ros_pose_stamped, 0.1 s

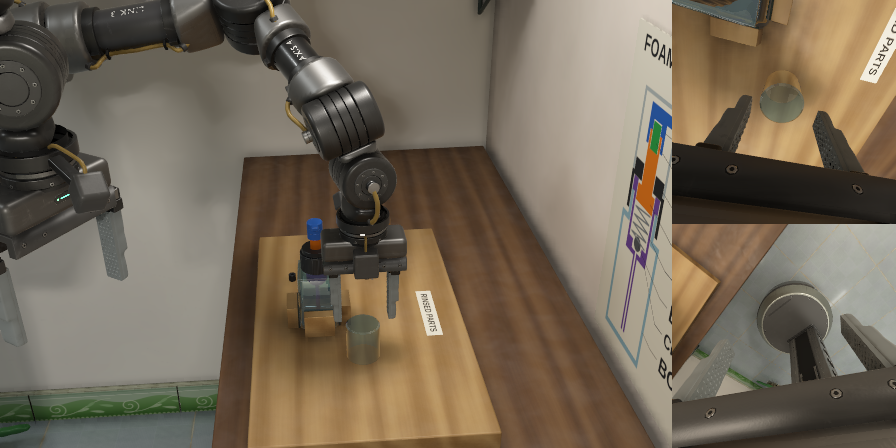R 360 -180 343, 0 0 -100, -42 -91 0, 110. L 600 163 106, 0 0 -100, 98 18 0, 64. Base. Camera 682 -754 738, -11 87 -47, 99 11 -3
right_pose: {position: {x: 0.3599, y: -0.1798, z: 0.3435}, orientation: {x: 0.976, y: -0.216, z: 0.001, w: 0.001}}
right_gripper: {position: 0.1100}
left_pose: {position: {x: 0.5998, y: 0.1629, z: 0.1062}, orientation: {x: 0.641, y: 0.768, z: 0.000, w: 0.001}}
left_gripper: {position: 0.0638}
base: {forward: 0.0000, left: 0.0000, turn_left: 0.000}

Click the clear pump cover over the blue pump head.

right_pose: {position: {x: 0.3599, y: -0.1800, z: 0.3433}, orientation: {x: 0.976, y: -0.217, z: 0.001, w: 0.001}}
left_pose: {position: {x: 0.5980, y: 0.1632, z: 0.0951}, orientation: {x: 0.641, y: 0.768, z: 0.000, w: 0.002}}
base: {forward: -0.0001, left: 0.0000, turn_left: 0.000}
